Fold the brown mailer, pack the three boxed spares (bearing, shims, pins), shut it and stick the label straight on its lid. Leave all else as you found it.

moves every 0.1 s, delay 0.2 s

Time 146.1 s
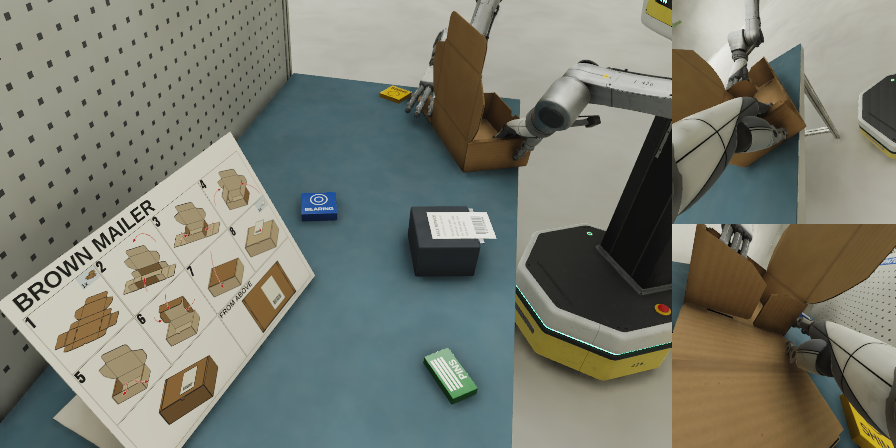C539 R566676586485593466459463417047t528595608i536652607m506663613r476654608e631601687 L604663505498600499519500402008t524421622i529396632m506398641r482397634e677590434

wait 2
Rt493470522i507500499
hold
Ri507499499
Rt493471521i507499499
Rt493470521i507499499 Lt503489492r500504501
Rt493469521 L503513496i500503501m500499500r500502501
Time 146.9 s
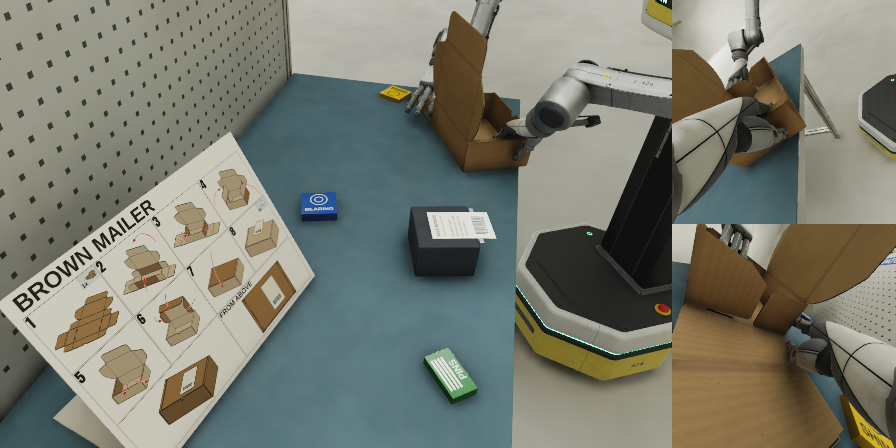C539 R566676586485593466459463417047t528595609i536653607m506663613r476654608e631601687 L604663505498600499519500402008t524421622i529396632m506398641r482397634e677590434

L503508494t502490493m500497500
Rt493468522 L503502493i501494500m500486498r499493499
L503497492i501498500m500494499r500499500
Rt492466523 L503494492t502490493i502493499m500486497r499493499
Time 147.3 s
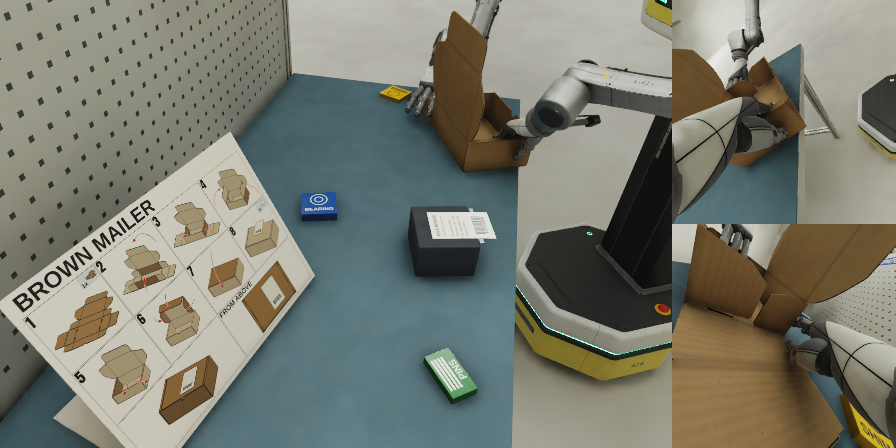C539 R566676586486593466459463417046t528595608i536652607m506663613r476654608e631601687 L604662505499600499519499402009t524421622i529396632m506396641r482396634e677589433

Rt492466523i507499500 L503492492t502492494i501498500r499498500
L503494494t502491493i502489497m500485496r498488497
L502497496t502492493i502484494m500485495r497483494
Rt492466523 Li503484493r498483493
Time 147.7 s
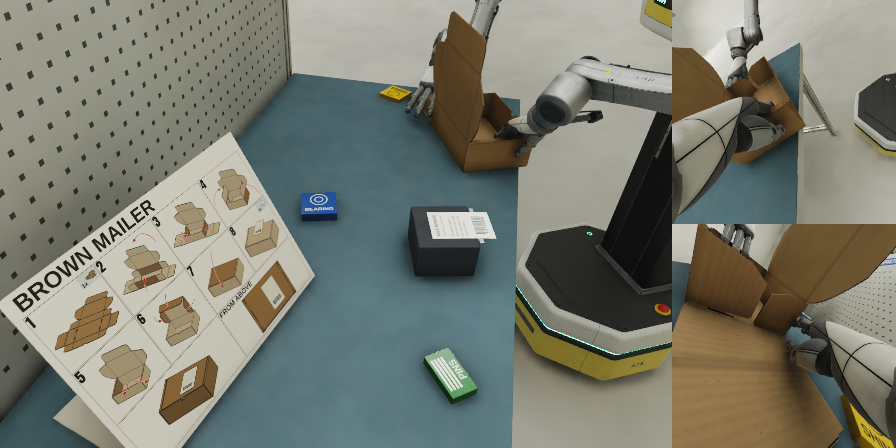C539 R566676586486593466460463416046t528595609i536652607m506663613r476654608e631601687 L604660502500600497519497402015t525415619i531386630m506381639r481386632e677587432

L501500499i502489495m500494498r499489494
Rt492465523 Li500499500r500496498
Ri507500498 Li499505503r501504502
Rt492464523 Lt500499499i499506503r501507504
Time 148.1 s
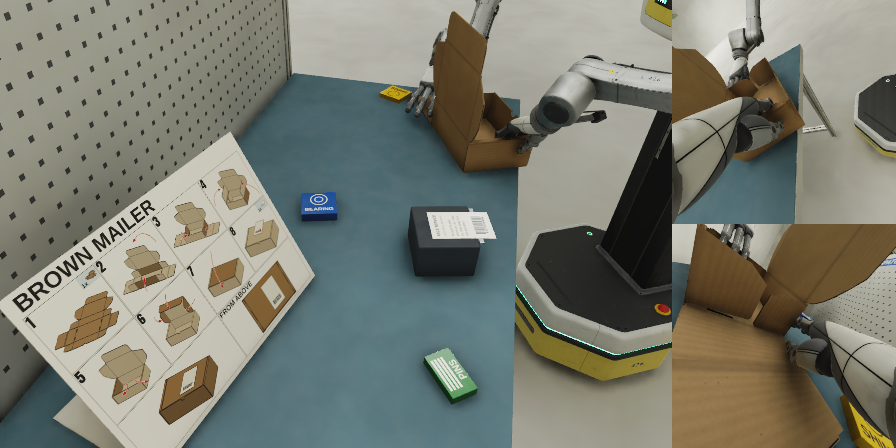C539 R566676585485593465460462417046t528595609i536651608m506663613r476654608e631601687 L605660501500600497520497402026t527410614i534369624m506366634r478368625e678587432

Ri508501498 Li499505502
Lt500499500i499504501
Ri508501498 Lt500499500i499503501r500502501
Lt500499500r500502501
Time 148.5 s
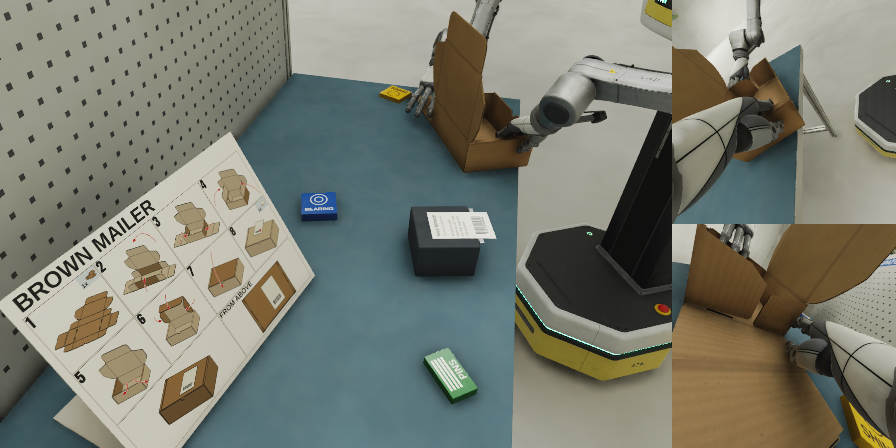C539 R566676585485593465460462417046t528595609i536651608m506663613r476654608e631601687 L605660501500600498520498402024t527410614i533373626m506366634r479372627e678587432

Lt500499499
L500500500500501500500t500501501i500502501r500500499
L499500501500504500500t500502501i500503502m500501501r500501500
L499499502500506500500i500504502m500503501r500502501e491499505
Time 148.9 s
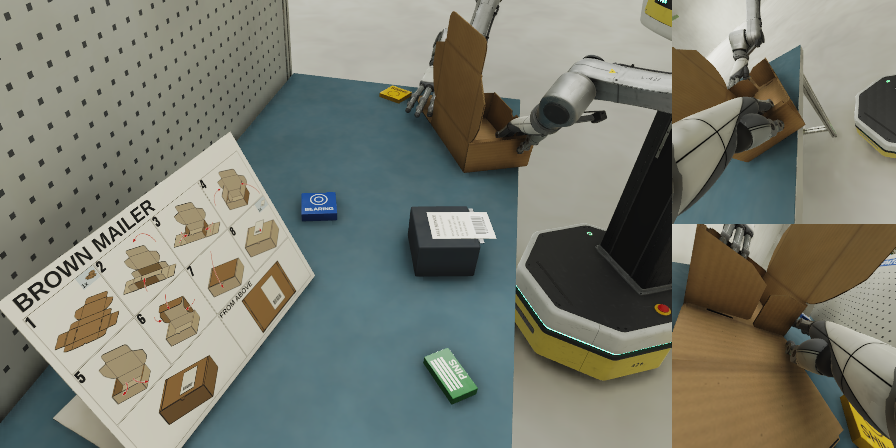C539 R566676585485593465460462417047t528595610i536653607m506663613r476654608e631601687 L605659501500600498520498402022t527410615i532376627m506366634r479374628e678587432

L499499503500505500500t500500499i499506502m500506502r500504502
Lt501498498i499505502r501504502
L500499502t501496496i499506502m500506502r501505502
L500499502t501494495i500503501m500503501r500502501
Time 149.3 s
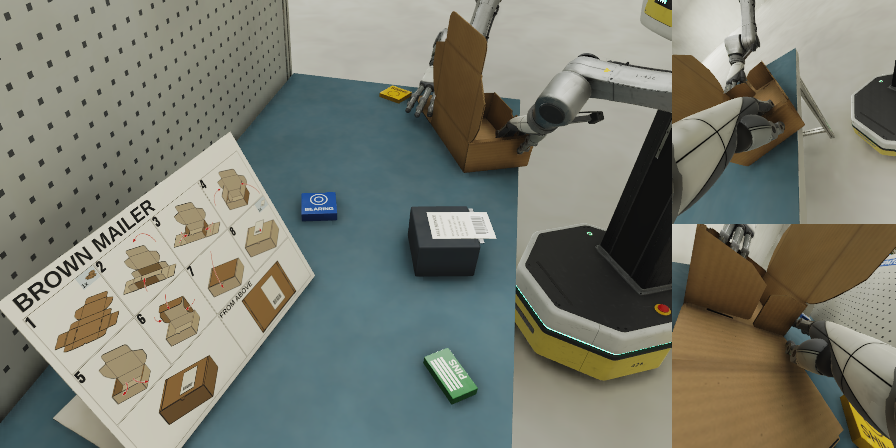C539 R566676585485593465460462417047t528595609i536653607m506663613r476654608e631601687 L604659502500600498513498401021t526412616i532379628m506369635r479376629e676586433

Ri507499498 Li500506502m500505502r500505502
Lt501494494m500504502r500504501
L500500502t501495495i499511503m500513503r501511503
L500501502i499511503m500512503r502511502
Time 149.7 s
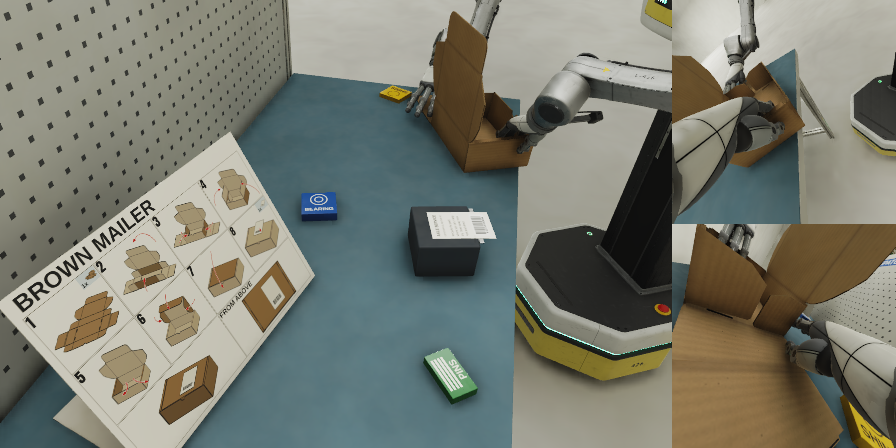C539 R566676585485593465460462417047t528594610i536652608m506663613r476654608e631601687 L604659502500600498513498401016t526412616i531384630m506375637r480380631e676586433

Ri507500498 Lt502493494i499511502m500512502r502511502
R503510502 L500503500t502493494i499511502m500512501r502511502
R504504500505501500500i507501499 L500506500i499511502m500511501r501512501
R505498499505502500500 L500508500i498512502m500511501r501511501
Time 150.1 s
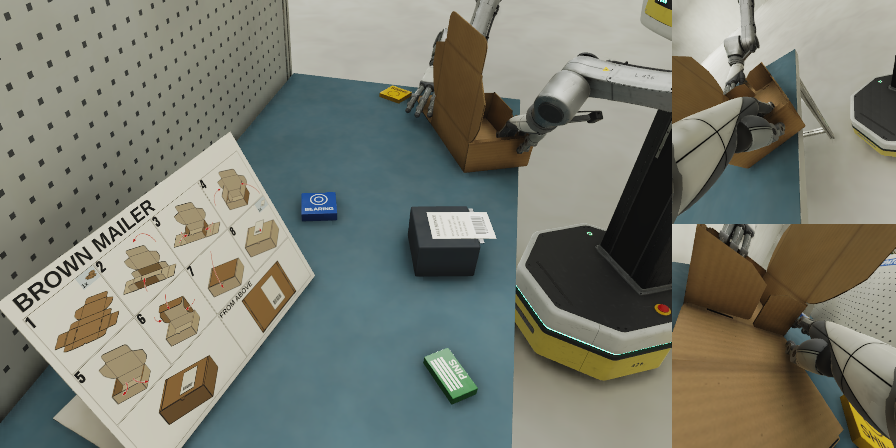C539 R566676586485593466460463417045t528595609i536650609m506663613r476654608e631601687 L604659503500600498513498401008t526413617i530390631m506388641r482393633e676586433

R506493498505502500500 Lm500511500r501510501
R507490500506502499500t493469519i508505493 L500508499498499499500t502493494m500511500
R507486510509505496500t494470517i508507491 Lm500510500r501509501
R507482520512508494500i508508490
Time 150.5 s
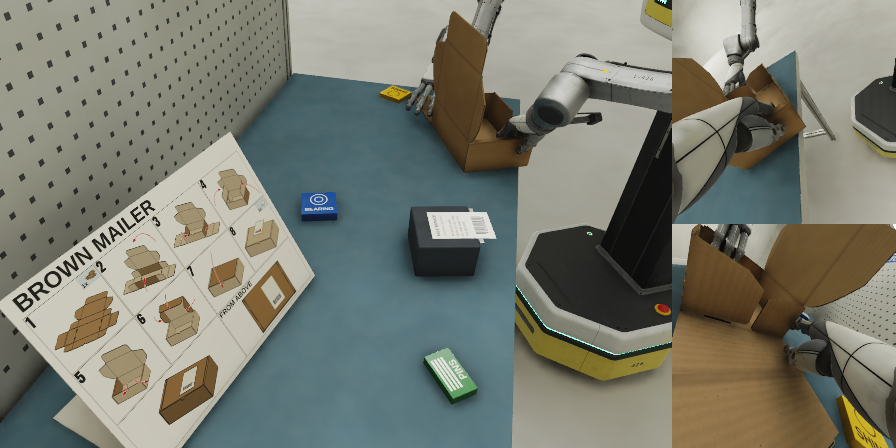C539 R567673585485594468456465417051t526587616i536647613m506663613r476654608e633603688 L604660503499600500512500401004t526414618i530394632m506395641r482397634e676587433

R507479527513509493500t496480510i506505493 Lt502493494
R509478530513508493500t498489505i501502498
R514474532513504492500t501507497i494498503
R521473532513500491500t504521489i493497505 L501507498
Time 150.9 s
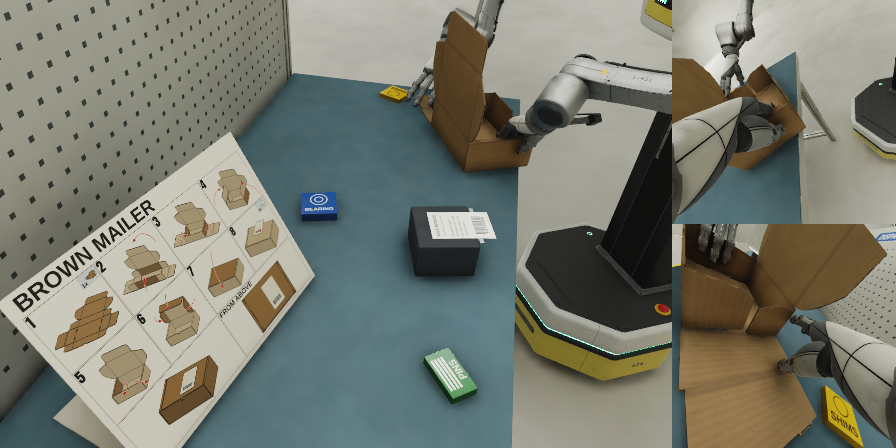C539 R570667593489598482445479419080t521563631i544655603m506663613r476654608e634596693 L604660503500600501512501401003t526415618i530394632m506396641r482398634e676587433

R525471529513498491500t505523488
R527471519512499491500t504516490
R527469499511501491500t502510493
R527469481510503490500t501506495
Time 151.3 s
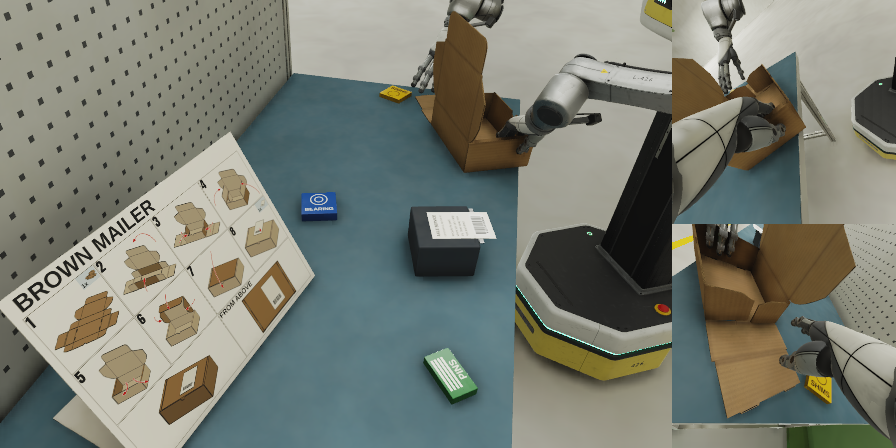C539 R577657606499600500442500419064t524577623i537653606m506663613r476654608e634578699 L604660503500600501512501401003t526415618i530394632m506396641r482398634e676587433

R527468469510505491500
R528468465510506491500
R528468463510506491500t500501500
R528468463510505491500e465488460
